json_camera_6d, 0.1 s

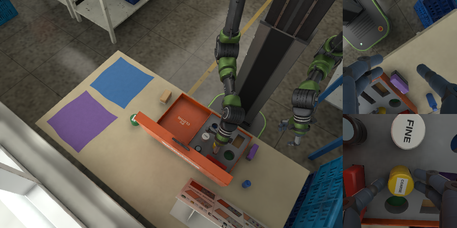R 230 155 1172, -1 42 91, 43 -82 38, 44, tips 0 -31 145, 12 30 146, -12 31 146. L 534 101 1095, -1 46 89, 22 87 -44, 55, tips 0 37 146, 12 -35 146, -12 -35 147. Base. Camera 1964, 1 -46 -89
{"right": {"position": [0.230, 0.155, 1.172], "rotation": [-0.903, -0.392, 0.177, 0.430, -0.817, 0.384], "gripper": 0.044, "thumb": [0.000, -0.031, 0.145], "index": [0.012, 0.030, 0.146], "middle": [-0.012, 0.031, 0.146]}, "left": {"position": [0.534, 0.101, 1.095], "rotation": [0.976, -0.187, 0.109, 0.216, 0.870, -0.444], "gripper": 0.055, "thumb": [0.000, 0.037, 0.146], "index": [0.012, -0.035, 0.146], "middle": [-0.012, -0.035, 0.147]}, "base": [0.000, 0.000, 0.000]}

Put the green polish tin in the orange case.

{"right": {"position": [0.230, 0.150, 1.162], "rotation": [-0.903, -0.392, 0.177, 0.430, -0.817, 0.384], "gripper": 0.045, "thumb": [0.000, -0.032, 0.145], "index": [0.012, 0.031, 0.146], "middle": [-0.012, 0.031, 0.146]}, "left": {"position": [0.534, 0.101, 1.095], "rotation": [0.976, -0.187, 0.110, 0.216, 0.869, -0.445], "gripper": 0.055, "thumb": [0.000, 0.037, 0.146], "index": [0.012, -0.035, 0.147], "middle": [-0.012, -0.036, 0.147]}, "base": [0.000, 0.000, 0.000]}
